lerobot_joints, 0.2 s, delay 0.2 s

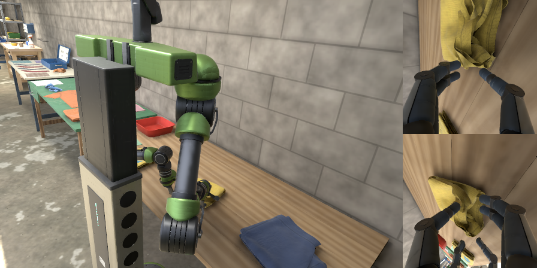R joints -39 -48 125 -79 -19 -90, 304 -103 64, 50 26 -82, -81 -20 -56, 34, tips 0 -26 145, 12 25 147, -12 25 147. L joints -60 -31 130 0 -91 65, 278 46 69, 69 -2 -72, -71 -16 -68, 34, tips 0 26 146, 12 -25 147, -12 -25 147. Torso joints 658. Base. Camera -486 -775 850, 68 62 -39, 70 -71 7
{"right_j1.pos": -39.4, "right_j2.pos": -48.1, "right_j3.pos": 125.2, "right_j4.pos": -78.7, "right_j5.pos": -19.0, "right_j6.pos": -89.7, "right_grip.pos": 27, "right_thumb_x.pos": 0.0, "right_thumb_y.pos": -26.3, "right_thumb_z.pos": 145.4, "right_index_x.pos": 11.5, "right_index_y.pos": 25.2, "right_index_z.pos": 146.6, "right_middle_x.pos": -11.5, "right_middle_y.pos": 25.1, "right_middle_z.pos": 146.8, "left_j1.pos": -59.5, "left_j2.pos": -30.9, "left_j3.pos": 130.2, "left_j4.pos": -0.1, "left_j5.pos": -91.1, "left_j6.pos": 65.5, "left_grip.pos": 27, "left_thumb_x.pos": 0.0, "left_thumb_y.pos": 26.0, "left_thumb_z.pos": 145.7, "left_index_x.pos": 11.5, "left_index_y.pos": -24.8, "left_index_z.pos": 146.7, "left_middle_x.pos": -11.5, "left_middle_y.pos": -25.0, "left_middle_z.pos": 146.7, "t1.pos": 658.4, "forward.pos": 0.0, "left.pos": 0.0, "turn_left.pos": 0.0}

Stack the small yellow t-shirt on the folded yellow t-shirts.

{"right_j1.pos": -39.4, "right_j2.pos": -49.3, "right_j3.pos": 129.6, "right_j4.pos": -67.2, "right_j5.pos": -20.6, "right_j6.pos": -100.6, "right_grip.pos": 27, "right_thumb_x.pos": 0.0, "right_thumb_y.pos": -26.4, "right_thumb_z.pos": 145.4, "right_index_x.pos": 11.5, "right_index_y.pos": 25.3, "right_index_z.pos": 146.6, "right_middle_x.pos": -11.5, "right_middle_y.pos": 25.5, "right_middle_z.pos": 146.7, "left_j1.pos": -59.4, "left_j2.pos": -30.5, "left_j3.pos": 133.2, "left_j4.pos": 0.6, "left_j5.pos": -95.8, "left_j6.pos": 64.1, "left_grip.pos": 27, "left_thumb_x.pos": 0.0, "left_thumb_y.pos": 26.7, "left_thumb_z.pos": 145.5, "left_index_x.pos": 11.5, "left_index_y.pos": -24.9, "left_index_z.pos": 146.6, "left_middle_x.pos": -11.5, "left_middle_y.pos": -24.7, "left_middle_z.pos": 146.6, "t1.pos": 658.4, "forward.pos": 0.0, "left.pos": 0.1, "turn_left.pos": 0.0}
